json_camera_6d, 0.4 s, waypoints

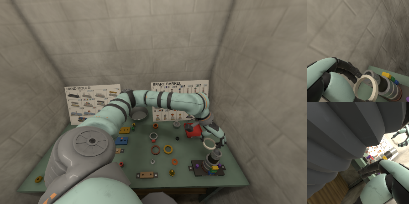R 245 554 291, 2 50 87, -21 -85 49, 81, tips 13 -10 103, 18 89 104, 3 90 105. L 241 172 447, 4 78 63, -91 -23 36, 44, tips 13 -10 104, 20 -67 105, 5 -66 105. Base. Head 45 36. Camera 638, -5 -78 -63
{"right": {"position": [0.245, 0.554, 0.291], "rotation": [-0.977, 0.196, -0.085, -0.213, -0.845, 0.491], "gripper": 0.081, "thumb": [0.013, -0.010, 0.103], "index": [0.018, 0.089, 0.104], "middle": [0.003, 0.090, 0.105]}, "left": {"position": [0.241, 0.172, 0.447], "rotation": [-0.423, 0.582, -0.695, -0.905, -0.234, 0.355], "gripper": 0.044, "thumb": [0.013, -0.010, 0.104], "index": [0.020, -0.067, 0.105], "middle": [0.005, -0.066, 0.105]}, "base": [0.000, 0.000, 0.000], "head": [0.784, 0.628]}

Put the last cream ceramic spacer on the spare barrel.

{"right": {"position": [0.245, 0.555, 0.291], "rotation": [-0.977, 0.196, -0.086, -0.213, -0.846, 0.489], "gripper": 0.081, "thumb": [0.013, -0.010, 0.103], "index": [0.018, 0.089, 0.104], "middle": [0.003, 0.090, 0.105]}, "left": {"position": [0.274, 0.197, 0.434], "rotation": [-0.492, 0.564, -0.663, -0.869, -0.275, 0.412], "gripper": 0.029, "thumb": [0.015, -0.029, 0.101], "index": [0.019, -0.057, 0.104], "middle": [0.005, -0.057, 0.103]}, "base": [0.000, 0.000, 0.000], "head": [0.782, 0.628]}
